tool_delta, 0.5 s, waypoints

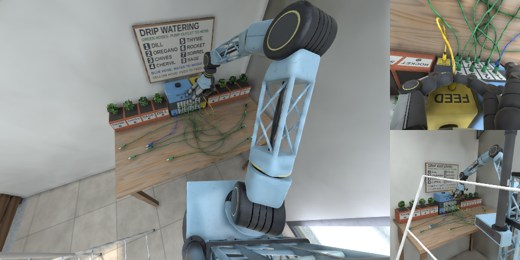R 55 627 778, -16 98 9, -89 -10 -45, 0, tips 0 -16 159, 30 113 166, 0 8 160, -30 113 166. Base. Head -2 54. Camera 1606, 0 81 59, 100 0 0

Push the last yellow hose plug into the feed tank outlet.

R508501497500499499517t500495499i500512491m500511500r500511491 B501500501
